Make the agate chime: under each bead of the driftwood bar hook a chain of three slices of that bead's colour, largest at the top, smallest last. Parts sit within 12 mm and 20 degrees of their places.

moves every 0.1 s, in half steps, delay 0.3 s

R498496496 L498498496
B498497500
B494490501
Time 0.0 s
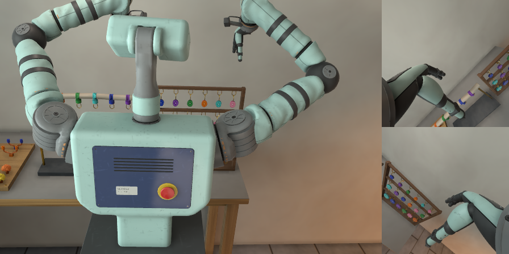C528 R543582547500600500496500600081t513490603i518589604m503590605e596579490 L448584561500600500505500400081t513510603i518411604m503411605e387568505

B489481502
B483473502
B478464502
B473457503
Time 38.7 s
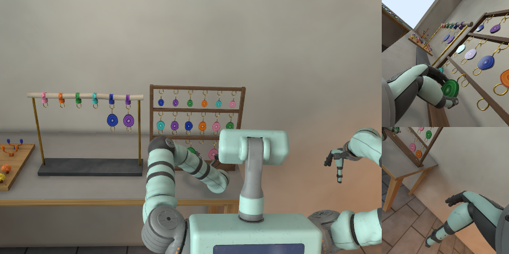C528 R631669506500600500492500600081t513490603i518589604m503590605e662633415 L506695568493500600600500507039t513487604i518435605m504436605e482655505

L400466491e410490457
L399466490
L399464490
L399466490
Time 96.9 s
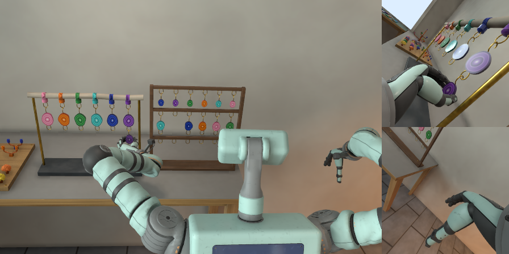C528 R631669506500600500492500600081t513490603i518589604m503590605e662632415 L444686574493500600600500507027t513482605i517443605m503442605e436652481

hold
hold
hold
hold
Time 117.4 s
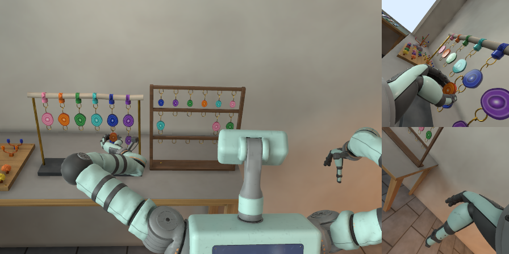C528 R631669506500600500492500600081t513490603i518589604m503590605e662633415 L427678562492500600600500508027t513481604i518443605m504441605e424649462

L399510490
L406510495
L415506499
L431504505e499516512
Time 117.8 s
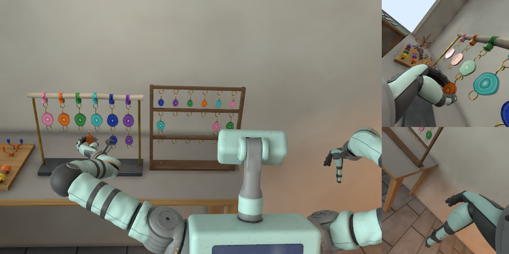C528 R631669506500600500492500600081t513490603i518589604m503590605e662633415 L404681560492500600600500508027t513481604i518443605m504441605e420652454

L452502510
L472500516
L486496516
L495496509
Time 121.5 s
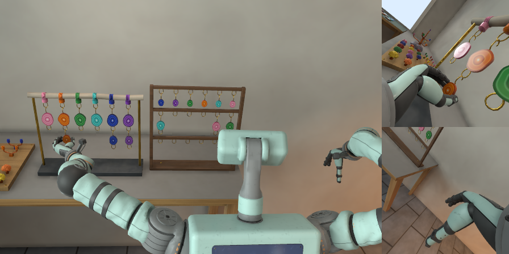C528 R631669506500600500492500600081t513490603i518589604m503590605e662633415 L381687569493500600600499507035t514485605i518438606m503437606e422658463

L502496495
hold
L502496490
L502496486
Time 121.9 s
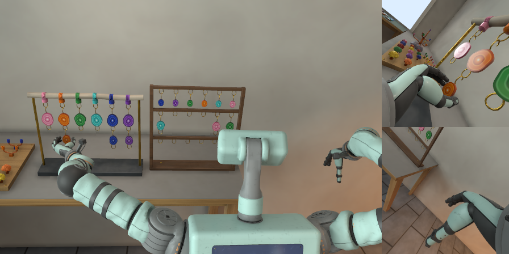C528 R631669506500600500492500600081t513490603i518589604m503590605e662633415 L381687569493500600600499507040t513487605i518434605m503434605e422658463

L502496481
L505494478
L513494471
L522494467
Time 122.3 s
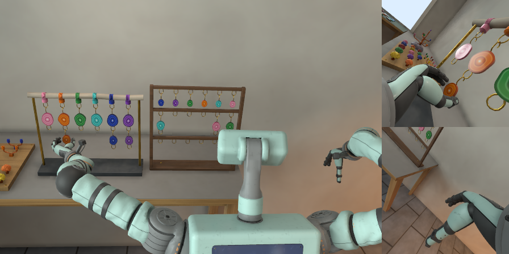C528 R631669506500600500492500600081t513490603i518589604m503590605e662633415 L381687567493500600600499507040t513487605i518434605m503434605e421658461

L538492473
L558490482
L581486493
L598486501
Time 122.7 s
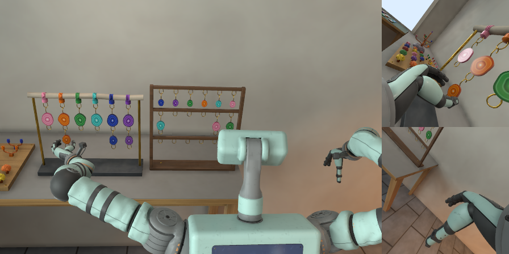C528 R631669506500600500492500600081t513490603i518589604m503590605e662633415 L383687561493500600600499507040t513487605i518434605m503434605e419657455

L606484503
L607484505e514488533
L608484507
L609484509
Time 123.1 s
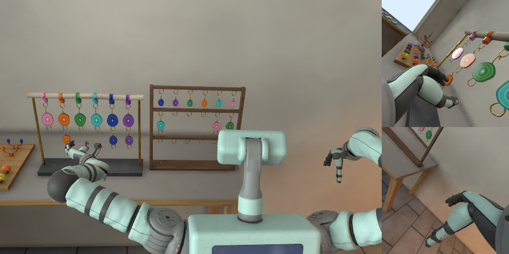C528 R631669506500600500492500600081t513490603i518589604m503590605e662633415 L400685559493500600600499507041t513487605i518434605m503434605e419656453

L607486510
L606486508501500502500
L606484506e537492562
L606484506
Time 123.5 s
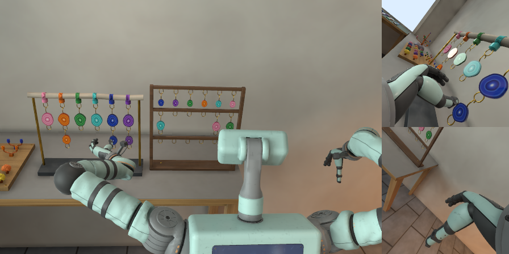C528 R631669506500600500492500600081t513490603i518589604m503590605e662633415 L424682561493500600600499507041t513487605i518434605m503434605e422654460

L606484506
L606484506
L604484507
L604486507
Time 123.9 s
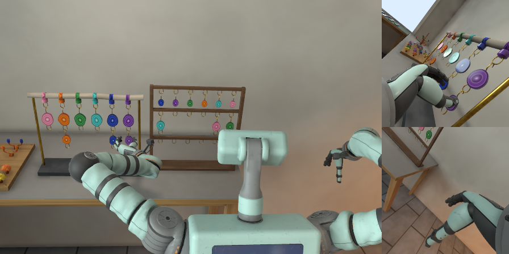C528 R631669506500600500492500600081t513490603i518589604m503590605e662633415 L447680563492500600600500508041t513487605i518434605m503434605e429652473

L606486506e569498559
L605484504
L603484505
L603486505
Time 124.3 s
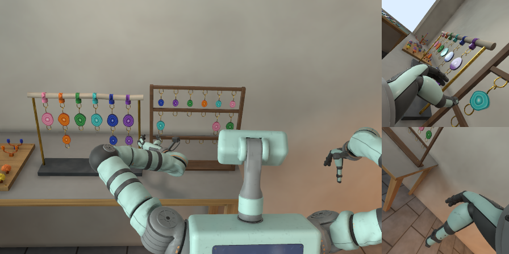C528 R631669506500600500492500600081t513490603i518589604m503590605e662633415 L471677565492500600600500508041t513487605i518434605m503434605e441653487

L605486504e600472536
L605486504e619450524
L605484504e622450512
L602482503e618460500
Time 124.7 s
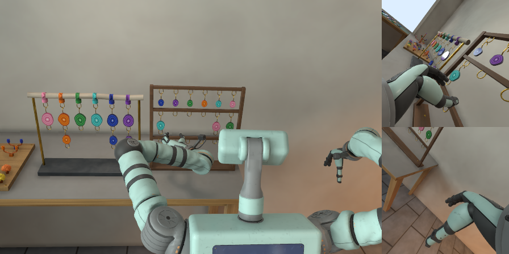C528 R631669506500600500492500600081t513490603i518589604m503590605e662633415 L494674566492500600600500508041t513487605i518434605m503434605e459653498

L592486506e600488500
L582486513
L566490517
L546492517
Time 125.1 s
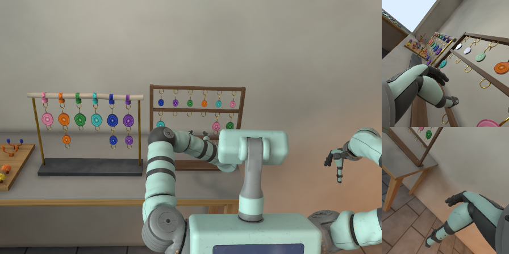C528 R631669506500600500492500600081t513490603i518589604m503590605e662633415 L518671568492499600600500508041t513487605i518434605m503434605e486642501

L527494518
L512494519
L501496520
L497498517
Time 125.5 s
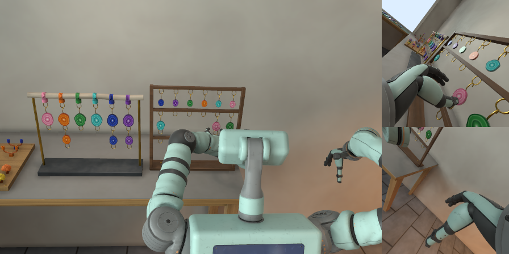C528 R631669506500600500492500600081t513490603i518589604m503590605e662633415 L534670572492500600600500508041t513487605i518434605m503434605e500646501

L496498515
L495496513
L495496509
L497496504
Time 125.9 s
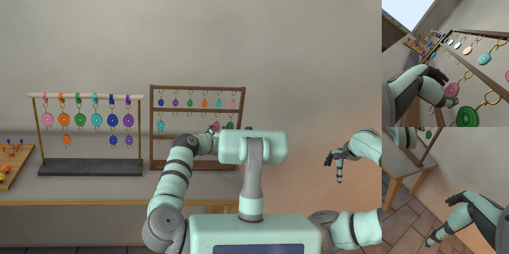C528 R631669506500600500492500600081t513490603i518589604m503590605e662633415 L535669577492500600600500508041t513487605i518434605m503434605e502649502

L498496501
hold
hold
hold
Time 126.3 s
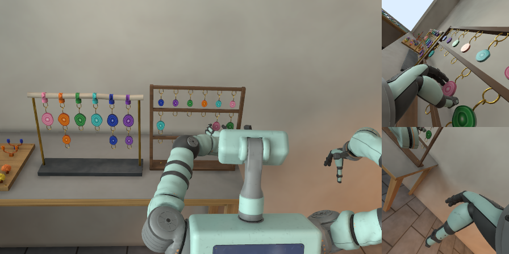C528 R631669506500600500492500600081t513490603i518589604m503590605e662633415 L535669580492500600600500508041t513487605i518434605m503434605e503651503

hold
hold
L495498494
hold
L496496495
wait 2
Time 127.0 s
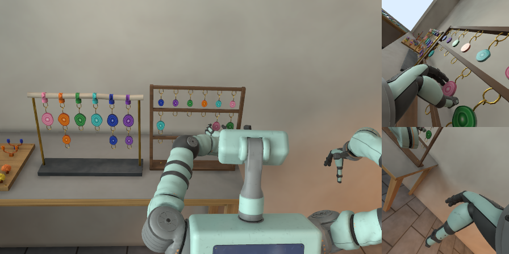C528 R631669506500600500492500600081t513490603i518589604m503590605e662633415 L535669580493500600600500507041t513487605i518434605m503434605e502651503

Lt500497499i500502500m500502500
Lt500494499i500505500m500504500
Lt500495500m500505500
Lt499496500i500504500m500504500
Lt499497500i500504500m500504500
Lt500501500i500504500m500504500
L496490497t500499500i500499500m500499500
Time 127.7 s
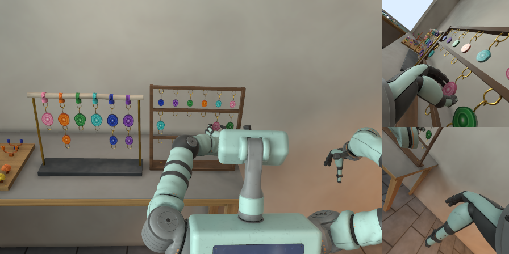C528 R631669506500600500492500600081t513490603i518589604m503590605e662633415 L535669580493500600600500507032t513483604i518438605m503438605e502651503

L498484496t500494499i500502500m500500499
L499482494t501487497i500505499m500502499
L498484492t501486497i499508498m500504499
L498488487t501488497m500505499
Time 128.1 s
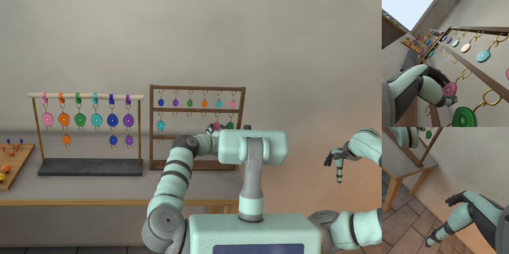C528 R631669506500600500492500600081t513490603i518589604m503590605e662633415 L534669580493500600600500507030t513483605i518440605m503440605e502650503

L499494480i499509498m500506499
L499496476
L498496474
L491496473
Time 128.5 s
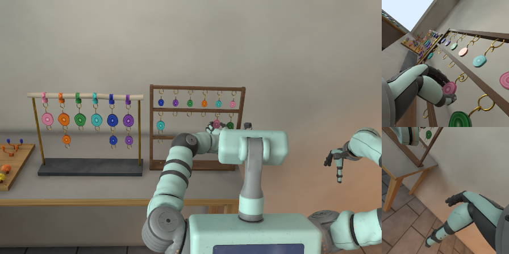C528 R631669506500600500492500600081t513490603i518589604m503590605e662633415 L535666579493500600600500507027t513480604i518440605m503439605e502649502

L481498471
L464502473
L441504475
L417504481
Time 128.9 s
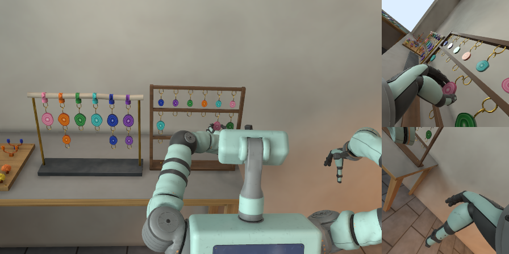C528 R631669506500600500492500600081t513490603i518589604m503590605e662633415 L534666574493500600600500507027t513480604i517441605m503440605e500646502

L398508483
L391510487
L390510489
L390508489
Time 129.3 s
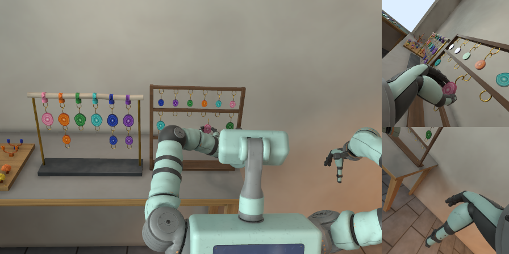C528 R631669506500600500492500600081t513490603i518589604m503590605e662633415 L522667569493500600600500507027t513480604i517441605m503440605e489641500

L391508491
L391508491
L390508489
L390510489
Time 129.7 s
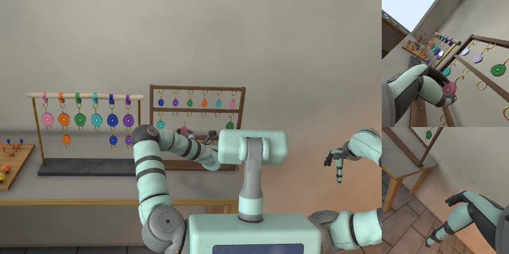C528 R631669506500600500492500600081t513490603i518589604m503590605e662633415 L498670567493500600600500507027t513480604i517441605m503440605e467640496

L392508489
L392508489t500487497
L392510489e441506444
L393508490
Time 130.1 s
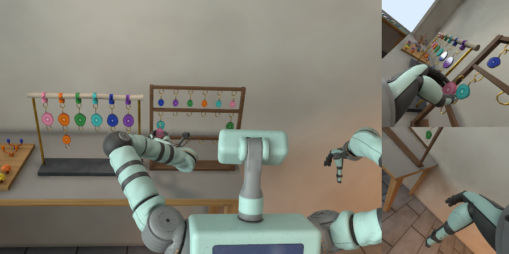C528 R631669506500600500492500600081t513490603i518589604m503590605e662633415 L474673565493500600600500507027t513480604i517441605m503440605e447643487

L393506490
L393510490
L392510489e457526445
L392508489
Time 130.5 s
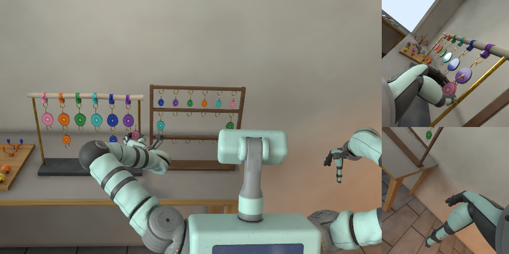C528 R631669506500600500492500600081t513490603i518589604m503590605e662633415 L450675563493500600600500507027t512480604i517441605m503440605e433645474

L392508489
L395508489
L395506489
L395506489
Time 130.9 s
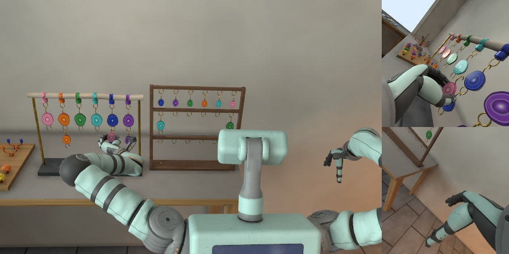C528 R631669506500600500492500600081t513490603i518589604m503590605e662633415 L425678562493500600600500507027t512480604i517441605m503440605e424650461

L395508489
L395508489
L395506491
L403506494
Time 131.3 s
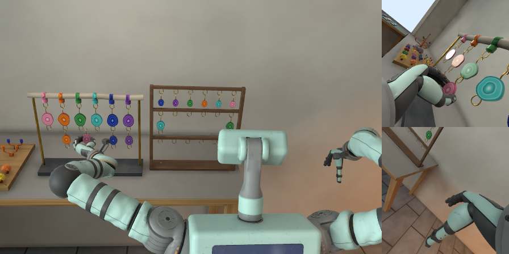C528 R631669506500600500492500600081t513490603i518589604m503590605e662633415 L401680560493500600600500507027t512480604i517441605m503440605e420653453

L413506500
L429502506
L450500511
L469498515
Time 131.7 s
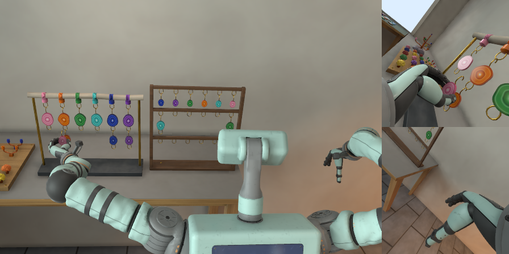C528 R631669506500600500492500600081t513490603i518589604m503590605e662633415 L378683558493500600600500507027t512480604i517441605m503440605e419655452

L486496516
L496496511
hold
hold
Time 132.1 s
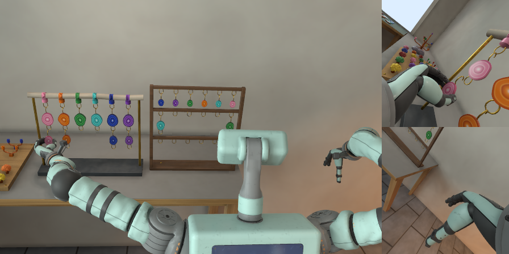C528 R631669506500600500492500600081t513490603i518589604m503590605e662633415 L365684561493500600600500507027t512480604i517441605m503440605e420658458

hold
hold
hold
L504494500
hold
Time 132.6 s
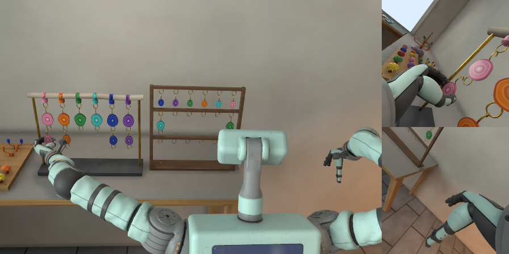C528 R631669506500600500492500600081t513490603i518589604m503590605e662633415 L364685562493500600600500507027t512480604i517441605m503440605e420659460

L504496498
L504496498
hold
hold
L500496504
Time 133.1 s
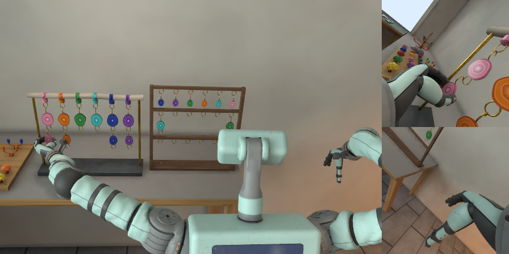C528 R631669506500600500492500600081t513490603i518589604m503590605e662633415 L365684563493500600600500507027t512480604i517441605m503440605e420659460

L496494511
L496496515
L501496515
L502496513
